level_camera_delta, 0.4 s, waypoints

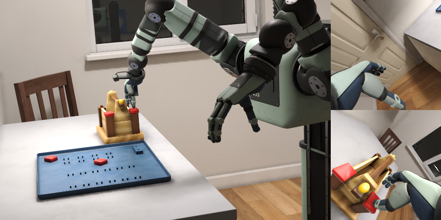R -153 415 1996, 0 100 4, -29 -4 96, 42, tips 13 12 105, 20 66 105, 5 67 106, -8 34 55. L 117 287 1046, 0 100 0, 91 0 41, 81, tips 13 10 103, 18 -89 104, 3 -89 105, -11 -90 102. Base. Camera 554, -1 22 98, 100 7 0

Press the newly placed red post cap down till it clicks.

R498511506500500500499t500500500i500499500m500500500r500500500 L500500500 B500500500
